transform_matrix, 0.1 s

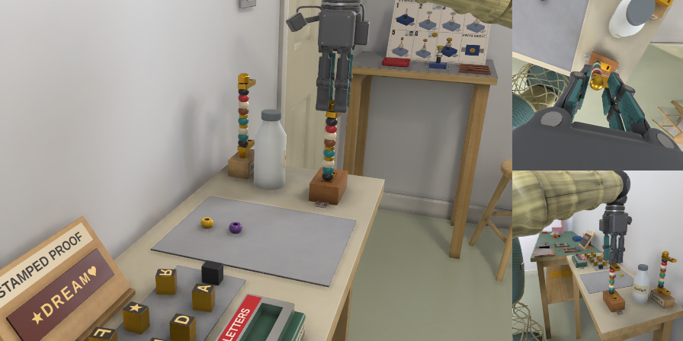R 612 -350 183, 0 1 -100, 20 -98 -1, 29. Camera 327 518 399, 41 -83 -36, -89 -45 2
matrix: 0.981 0.195 0.003 0.612 0.195 -0.981 0.010 -0.350 0.005 -0.009 -1.000 0.183; gripper: 0.029

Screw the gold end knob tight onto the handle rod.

matrix: 0.949 0.317 0.002 0.613 0.316 -0.949 0.010 -0.350 0.005 -0.009 -1.000 0.182; gripper: 0.009
